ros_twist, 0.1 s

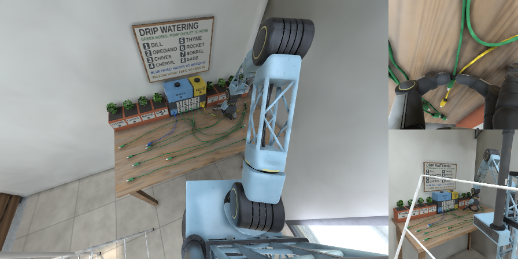R 734 -93 804, 18 -9 -98, 74 67 7, 10, tips 0 -18 157, 30 122 159, 0 15 158, -30 125 157. Base. Head -2 54. Camera 13 201 1605, 59 -2 -81, -3 -100 0

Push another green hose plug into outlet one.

twist: {linear: {x: 0.000, y: 0.000, z: 0.000}, angular: {x: 0.00, y: 0.00, z: 0.00}}
gripper: {position: 0.009}
thumb: {thumb_x: 0.000, thumb_y: 0.020, thumb_z: 0.000}
index: {index_x: 0.000, index_y: 0.000, index_z: 0.000}
middle: {middle_x: 0.000, middle_y: 0.050, middle_z: 0.000}
ring: {ring_x: 0.000, ring_y: 0.000, ring_z: 0.000}
cmd_vel: {linear: {x: 0.000, y: 0.000}, angular: {z: 0.00}}
head: {pan: 0.00, tilt: 0.00}
